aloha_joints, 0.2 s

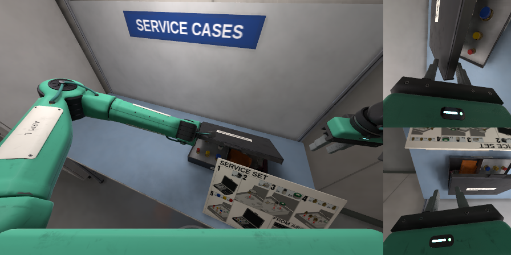R joints 114 93 -91 138 -83 100 -124, 366 -410 391, 19 -3 -98, 18 98 0, 39. L joints 94 20 -113 113 -139 62 1, 581 -30 212, 60 -24 -76, -71 28 -65, 43. Torso joints 778. Base. Head 0 46. Camera 135 -2 721, 70 0 -72, 0 -100 0
[1.642, 0.340, -1.968, 1.969, -2.427, 1.089, 0.014, 0.39, 1.995, 1.619, -1.589, 2.414, -1.444, 1.745, -2.161, 0.35, 0.778, 0.000, 0.000, 0.000, 0.000, 0.798]

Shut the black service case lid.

[1.605, 0.342, -1.983, 1.976, -2.476, 1.097, 0.037, 0.43, 1.994, 1.619, -1.589, 2.413, -1.445, 1.745, -2.162, 0.35, 0.779, 0.000, 0.000, 0.000, 0.001, 0.798]
